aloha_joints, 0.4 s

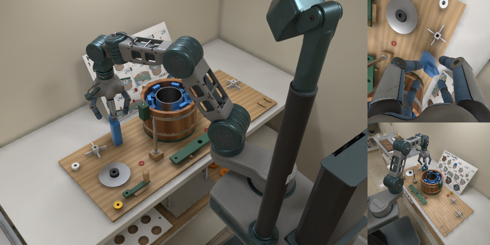R joints -24 -6 29 77 0 75 48, 597 285 163, -1 0 -100, 95 -32 0, 61, tips 0 -33 157, 47 0 164, 0 48 164, -47 0 164. Torso joints 582. Base. Camera -372 686 1039, 59 -44 -68, -60 -80 0
[-0.416, -0.099, 0.503, 1.339, 0.000, 1.305, 0.844, 0.38, 0.000, -0.033, 0.157, 0.047, 0.000, 0.164, 0.000, 0.048, 0.164, -0.047, 0.000, 0.164, 0.582, 0.000, 0.000, 0.000]

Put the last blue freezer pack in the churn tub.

[-0.412, -0.101, 0.504, 1.383, -0.011, 1.252, 0.844, 0.35, 0.000, -0.033, 0.158, 0.042, 0.000, 0.162, 0.000, 0.041, 0.162, -0.041, 0.000, 0.162, 0.582, 0.000, 0.000, 0.000]
